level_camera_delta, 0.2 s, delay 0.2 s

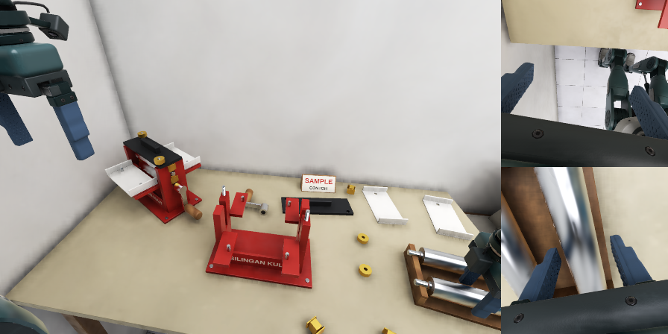R 446 478 262, 0 100 0, -33 0 -94, 58. L -275 152 294, 0 100 0, 94 0 -33, 110. Base. Head 19 33. Camera 529, 0 55 84, 100 0 0

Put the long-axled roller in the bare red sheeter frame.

R500505500500500500460 L500500500 B500500500
